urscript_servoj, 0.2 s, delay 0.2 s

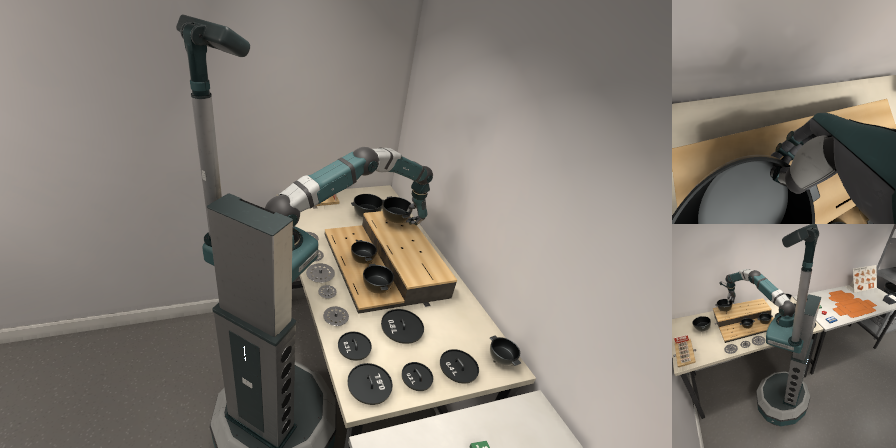R joints 24 65 54 61 75, 677 -234 152, 9 60 -80, -13 -79 -60, 3, tips 14 36 123, 24 54 126, 7 55 125. Torso joints 753. Base. Camera -831 -661 1151, 73 38 -57, 50 -86 7
servoj([0.4182, 1.1377, 0.9362, 1.0693, 1.3081])
rq_move(246)
set_thumb([0.014, 0.036, 0.123])
set_index([0.024, 0.054, 0.126])
set_middle([0.007, 0.055, 0.125])
set_torso([0.753])
set_base([0.000, 0.000, 0.0000])

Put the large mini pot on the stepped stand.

servoj([0.4180, 1.1284, 0.9467, 1.0633, 1.3085])
rq_move(255)
set_thumb([0.014, 0.045, 0.121])
set_index([0.021, 0.042, 0.121])
set_middle([0.006, 0.044, 0.119])
set_base([0.000, 0.000, 0.0002])
